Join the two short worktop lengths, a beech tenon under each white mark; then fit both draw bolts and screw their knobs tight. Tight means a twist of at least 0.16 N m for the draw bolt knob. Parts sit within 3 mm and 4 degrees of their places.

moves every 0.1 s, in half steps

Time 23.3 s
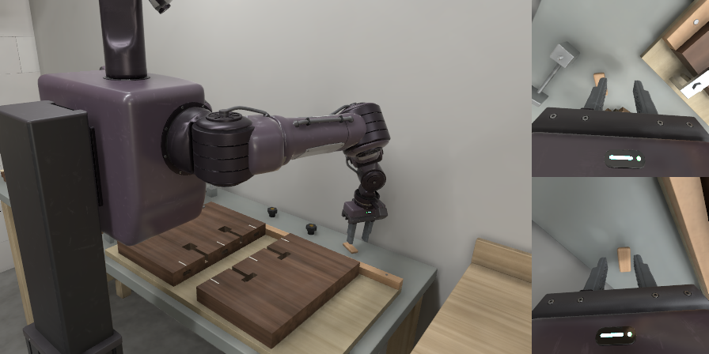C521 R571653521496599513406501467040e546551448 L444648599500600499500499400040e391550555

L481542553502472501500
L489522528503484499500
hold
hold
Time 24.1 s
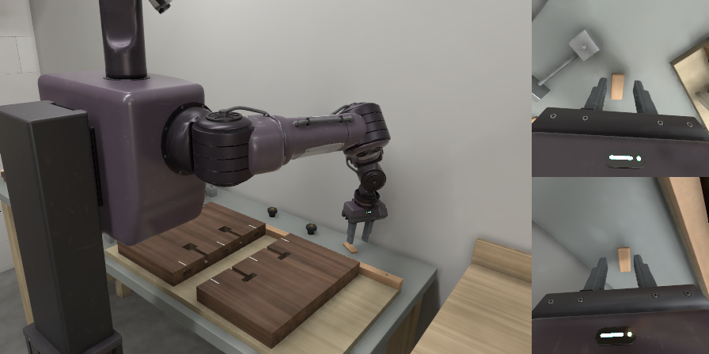C521 R571653521496599513406500467040e546551448 L442654606500600500513500401040e396554555

R500500494 L497498497
hold
R499500493
hold
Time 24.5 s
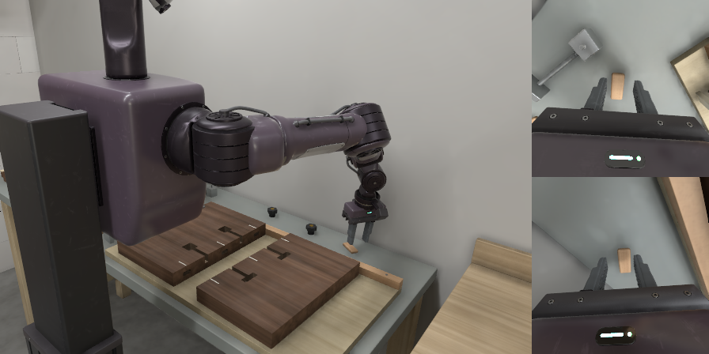C521 R571653520496599513406500467040e546551448 L441654606500600500513500401040e395554555

hold
L496510499500502500500
R499498497 L493524501499506502500
L496526500
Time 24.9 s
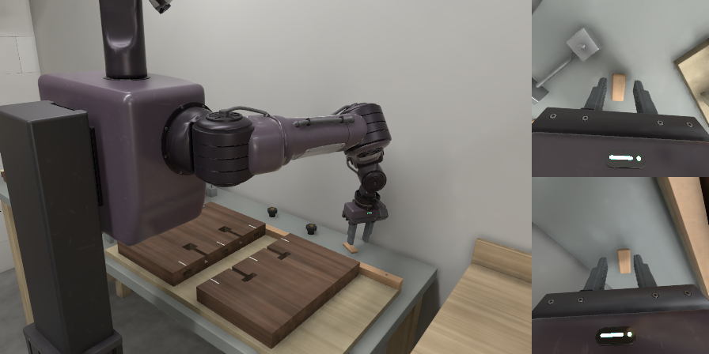C521 R571654520496599513406500467040e546551448 L441657607500600500511500401040e397556555

L499522497
L500522496
L500520496
L498510495
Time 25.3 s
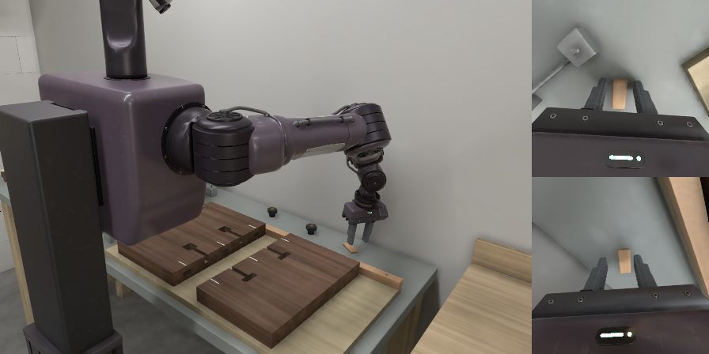C521 R571654520496599513406500467040e546551448 L441662607499600499511499401040e399559554

hold
hold
L500498496500500500473
hold
hold
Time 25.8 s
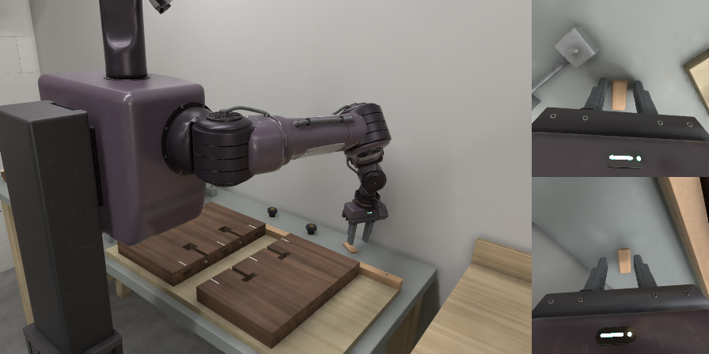C521 R571654520496599513406500467040e546551448 L441663607499600499511500401039e399559554

hold
hold
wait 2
L499498497
hold
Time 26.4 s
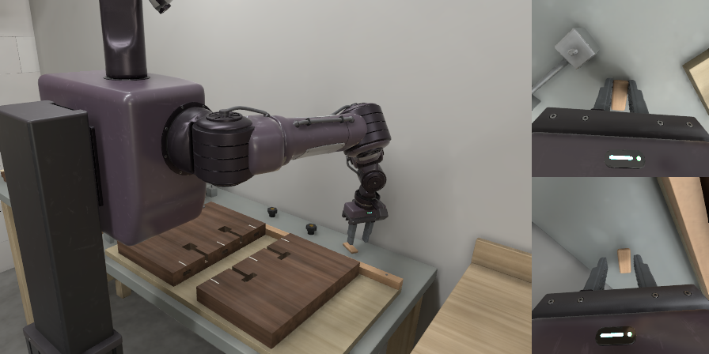C521 R571654520496599513406500467040e546551448 L441663607500600499511499401023e399559554

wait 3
L500498496
L500498494
L501498492
L500498494
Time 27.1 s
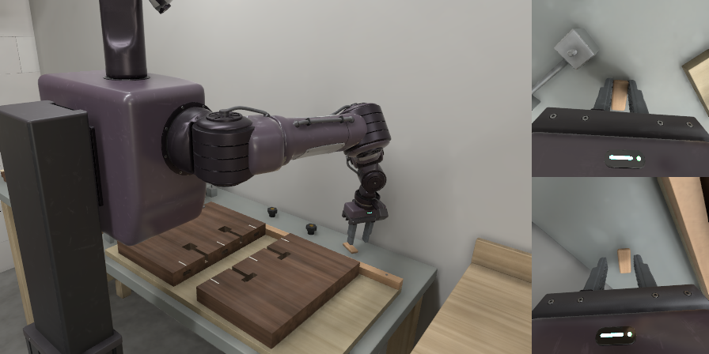C521 R571654520496599513406500467040e546551448 L441663607499600499511500401023e399559554

hold
hold
L517478473502506501500
L536460448502512501500
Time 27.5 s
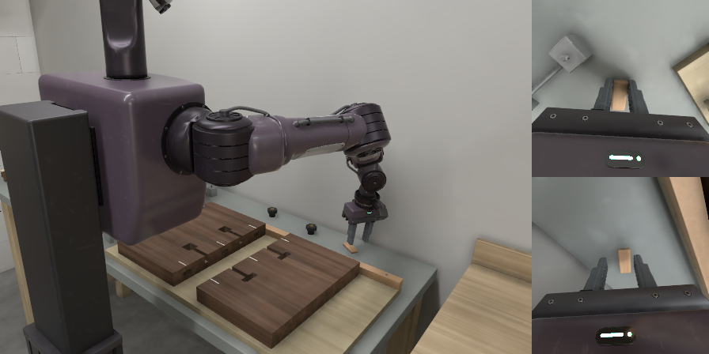C521 R571654521496599513406500467040e546551448 L443661605499600500509500400023e398558554

L549446431500516500500
L555444423498520499500
L558444420500522500500e508472501
L561450419500520500500e519474501
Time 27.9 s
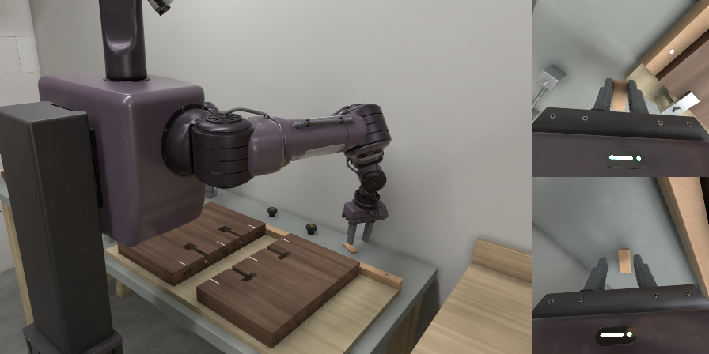C521 R571654520496599513406500467040e546551448 L456649587500600501493501400023e395551555

L561462417498520499500e531482497
L565474414498522499500
L564488411500522500500
L564496409500524500500
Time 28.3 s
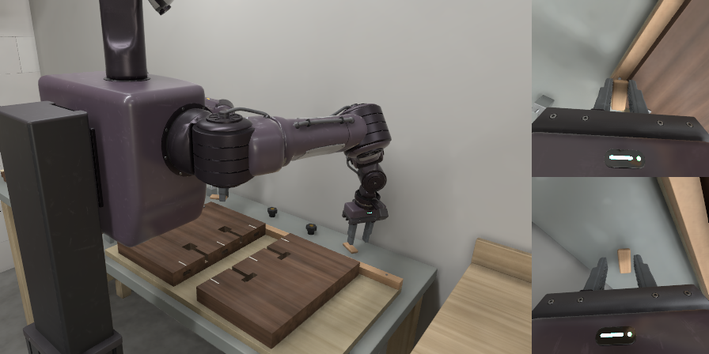C521 R571654520496599513406500467040e546551448 L470644568500600500476500403023e401548555

L566498410500524500500
L566498410500524500500e575488485
L566498410498522499500e576480483
L566498410498522499500e581492476
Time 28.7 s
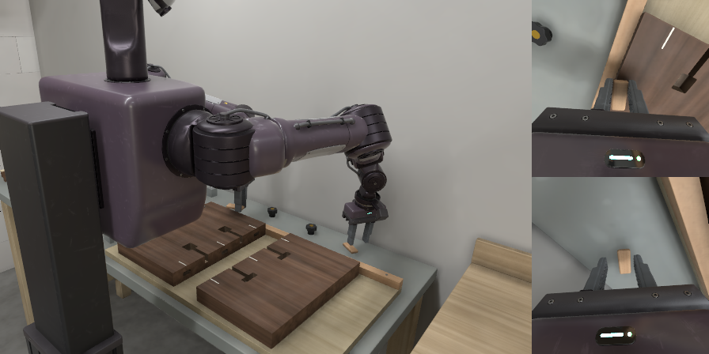C521 R571653520496599513406500467040e547551447 L485644549500600500459500409023e415546552

L564500409500522500500
L564500411500524500500
L566498412498524499500
L563500413500522500500
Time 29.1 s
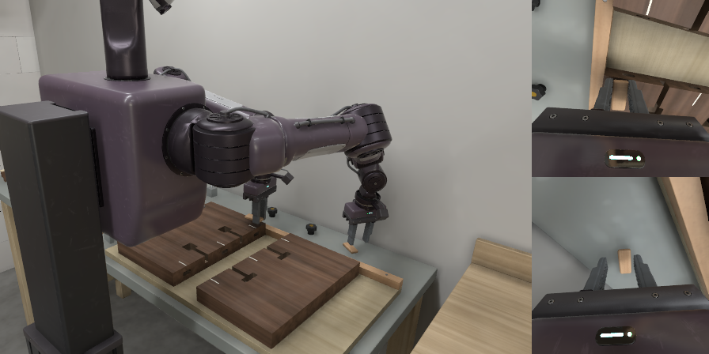C521 R571654520496599513406500467040e546551448 L500644530499600500444499417023e431547546

L554504425501518498500
L540508443501516498500e551506464
L521506470e530502478
L504500491
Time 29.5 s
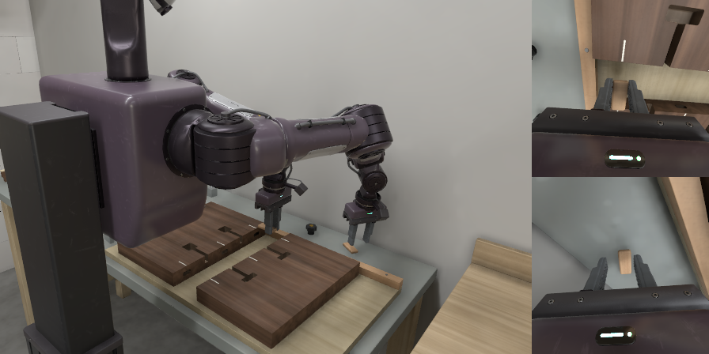C521 R571654520496599513406500467040e546551448 L508646519499600500436500423023e442548539

hold
hold
hold
hold
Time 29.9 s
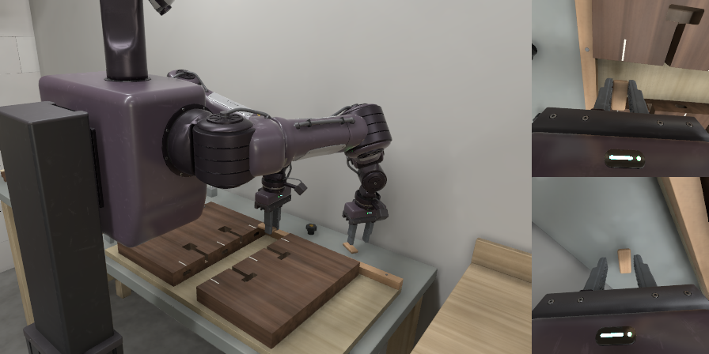C521 R571654520496599513406500467040e546551448 L508646519500600500437500423023e442548539

L497500501
L497500503
hold
hold
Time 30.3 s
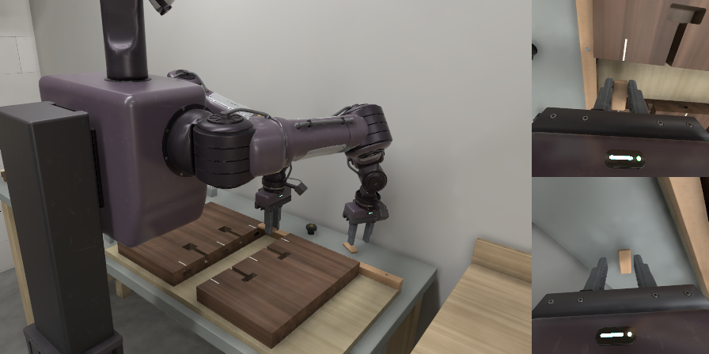C521 R571654520496599513406500467040e546551448 L508646520500600500437500423023e442548539

L496498500
hold
L496504500
L494518500
L492530499499502502500
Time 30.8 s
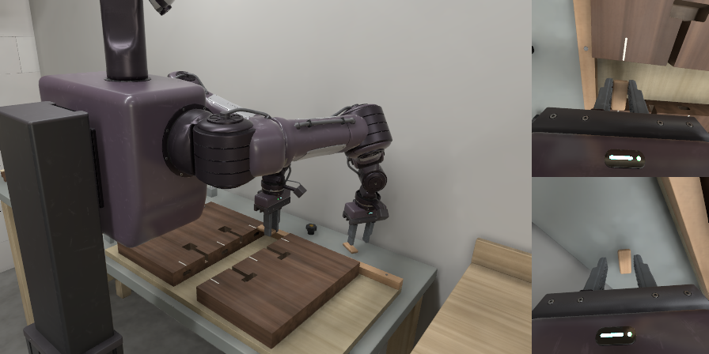C521 R571654520496599513406500467040e546551448 L507648520499600500436500423023e442549539

L492534499
L493530501
L493520501
L493508501
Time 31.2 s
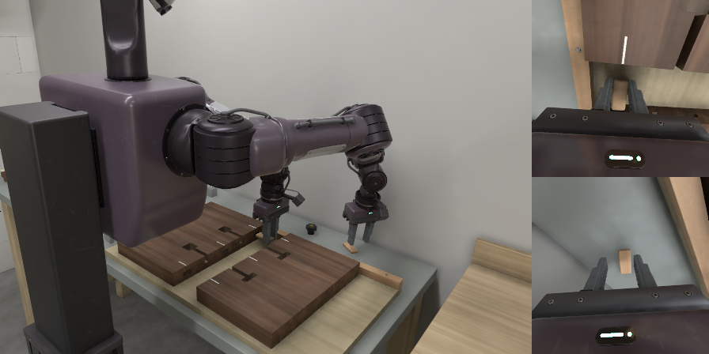C521 R571654520496599513406500467040e546551448 L506654520499600500436499423023e442553538

L492502503
L489498506
L486498507
L486500509502500501500
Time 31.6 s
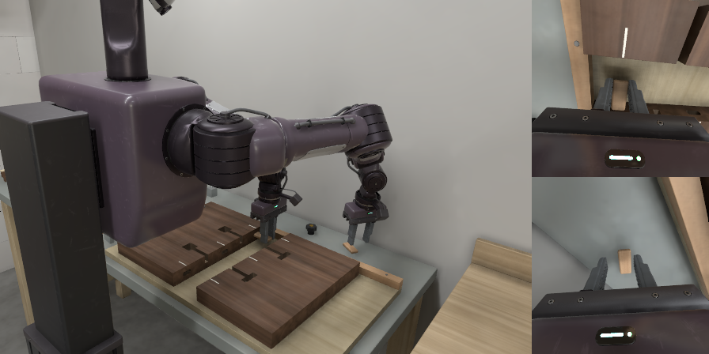C521 R571654520496599513406500467040e546551448 L505654521499600500436499423023e441553540

L482500512503500503500
L475502518504500506500
L470502522504498506500
L466502525504498506500
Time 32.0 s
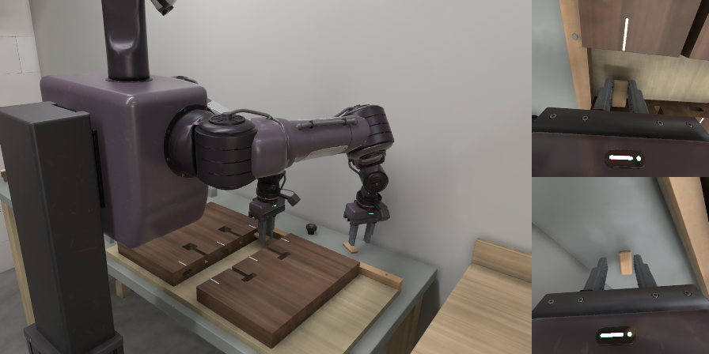C521 R572654520496599513406500467040e547551447 L503655523498600501436499423023e440553541

L463502528
L463502528
L463502528
L466502525e494492504
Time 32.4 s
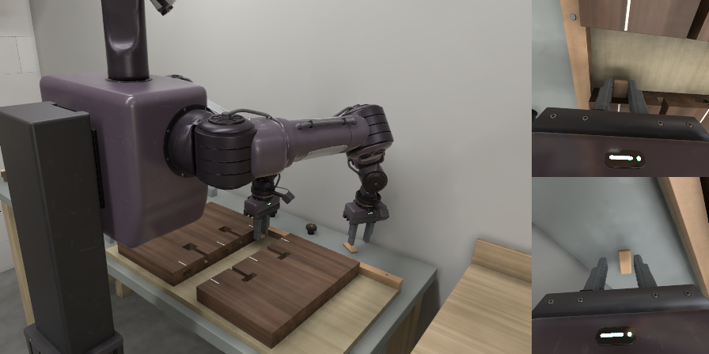C521 R571654520496599513406500467040e546551448 L500654526499600500436499423023e436552543

hold
hold
hold
L486500509503498503500
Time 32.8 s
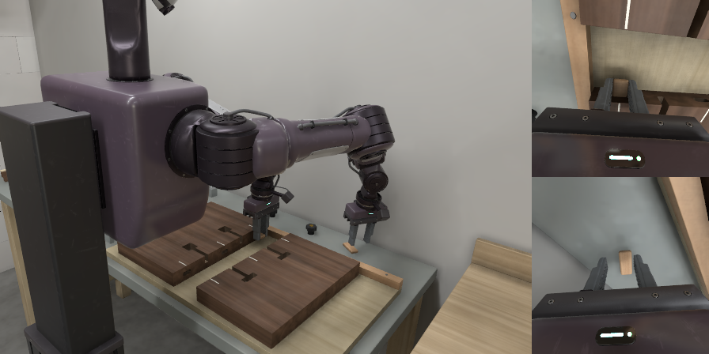C521 R572654520496599513406500467040e546551448 L499654526499600500436499423023e435551544

L498498499500498500513
L499498497500500500500
hold
hold
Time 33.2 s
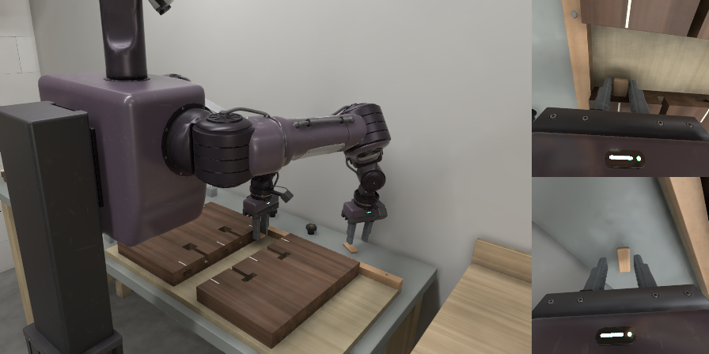C521 R571654521496599513406500467040e546551448 L499654526499600500436499423032e435552543

hold
hold
hold
hold
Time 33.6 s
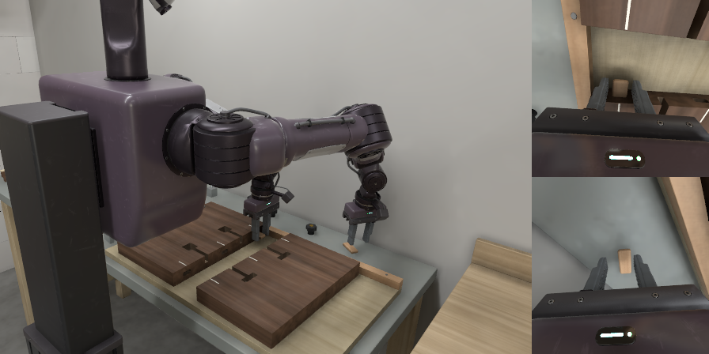C521 R571654520496599513406500467040e546551448 L499654526499600500436499423036e436552543

hold
R488510502500498500500
R481522505499496502500
R483526504
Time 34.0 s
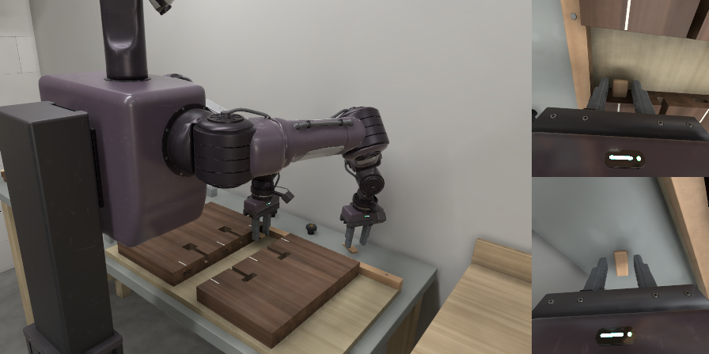C521 R569657521494599513406499465040e546553449 L499654526499600500436499423036e436552543

R493522501
R496522499
R497520497
R497512497
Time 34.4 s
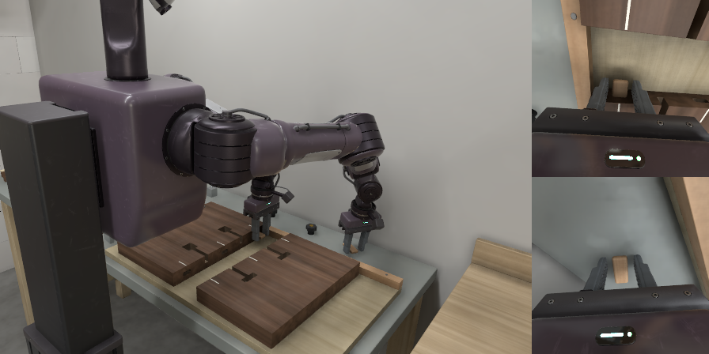C521 R569662521494599513406499465040e544556450 L499654526499600500436499423036e436552543

hold
hold
R497496497501500498474
hold
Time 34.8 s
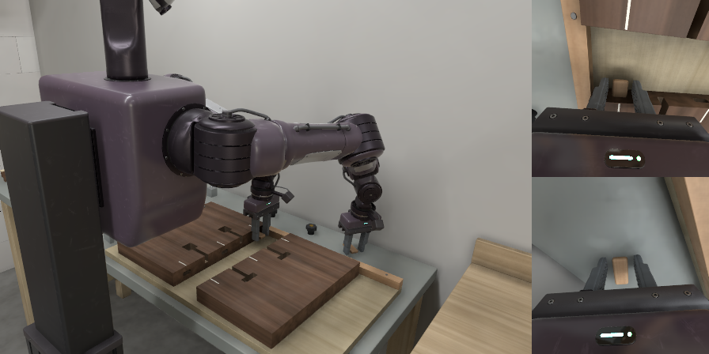C521 R569662521495599513406500465040e544556450 L499654526499600500436499423036e436552543

R496498499500500500500
hold
hold
hold
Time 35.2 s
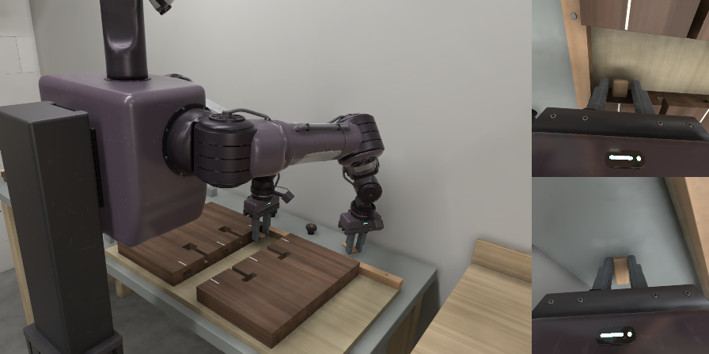C521 R569662521495599513406500465023e544557451 L499654526499600500436499423036e436552543

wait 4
R496496499
R496494499
hold
hold
hold
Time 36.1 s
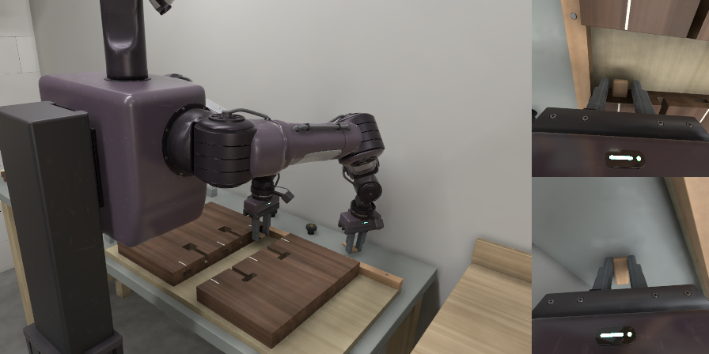C521 R569662521495599513406500465023e544556450 L499654526499600500436499423036e436552543

R488476482496500499500 L498476499
R477452465493500497500 L498454499
R471432449493500497500 L496446499
R467424442491500496500 L497452497
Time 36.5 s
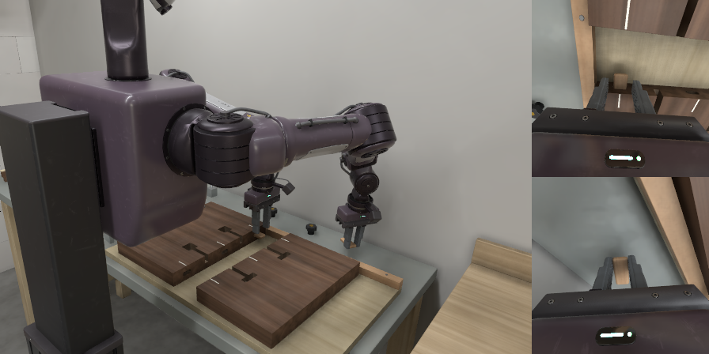C521 R565653515497600509406500465023e549548444 L499647526499600500436499423036e435548544

R466420441488500497500 L498470499
R467424443488500497500
R471436454490500498500
R477450465492500499500
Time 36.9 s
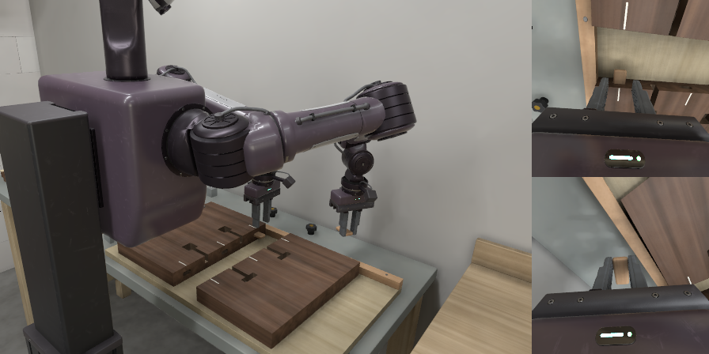C521 R559637503499600502406500465023e552537434 L500643526499600500436499423036e434546544

R487472480494500498500
hold
hold
hold
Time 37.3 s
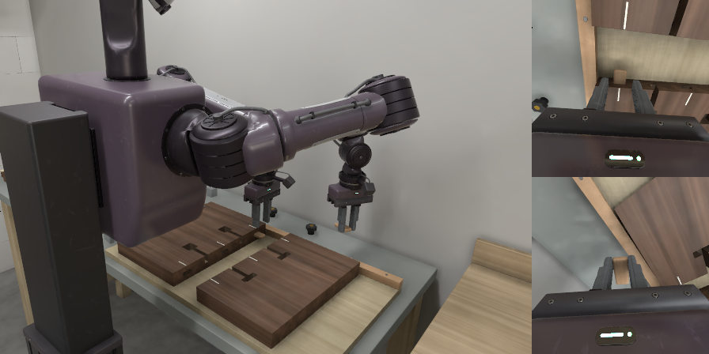C521 R557634501500600500406500465023e552535432 L500643526499600500436499423036e434546544

hold
hold
B499503496
B495513484
